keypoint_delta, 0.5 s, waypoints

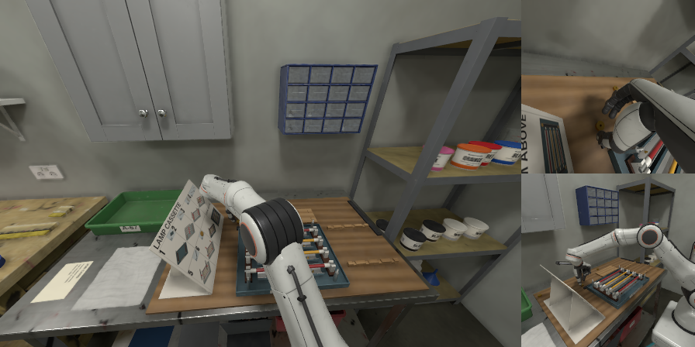R -114 618 699, 0 100 2, 69 -2 73, 42, tips 21 35 176, 34 98 178, 9 98 178, -14 57 94, -30 55 84. Base. Head -5 28. Camera 680, 0 46 89, 100 0 0

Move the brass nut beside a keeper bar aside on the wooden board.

R500505500501500506499500495t500503500i500498500m500498500r500500499l500500500 B500500500
